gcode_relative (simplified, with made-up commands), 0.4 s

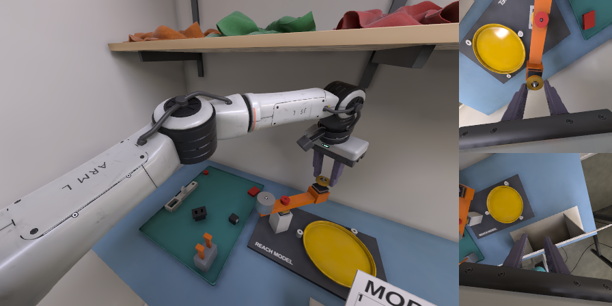R 334 -299 323, 0 0 -100, -65 -76 1, 40. L 591 -137 212, 26 -22 -94, 65 76 0, 39. Base. Camera 155 29 530, 80 27 -54, 32 -95 0

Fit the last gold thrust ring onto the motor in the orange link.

T2 G91 G1 X0.0 Y-0.1 Z-15.5 A0.0 B0.0 C0.0 S0.0
